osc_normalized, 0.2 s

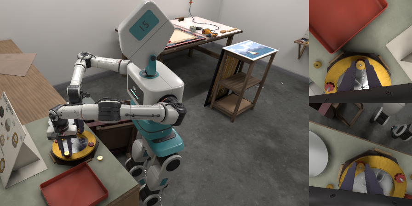R 426 -145 80, 0 0 -100, -40 92 0, 25. L 523 17 80, 0 1 -100, 96 -29 0, 26. Base. Camera 533 903 969, -41 -72 -56, -89 45 7

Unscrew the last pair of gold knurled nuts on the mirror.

[0.000, 0.000, 0.000, -0.003, -0.002, 0.351, 0.42, 0.004, 0.000, 0.001, 0.003, -0.001, 0.351, 0.43, 0.000, 0.000, 0.000]
